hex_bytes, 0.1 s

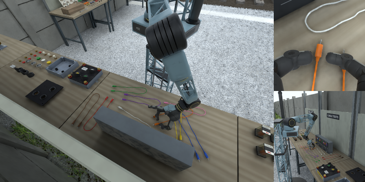R 129 828 371, -65 74 -19, -38 -10 92, 23, tips 0 -24 157, 30 124 157, 0 22 160, -30 125 156. Camera 855, -2 78 62, 100 3 0

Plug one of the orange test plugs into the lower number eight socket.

7F97F881A800800800D95800800800800800800800800800800800800
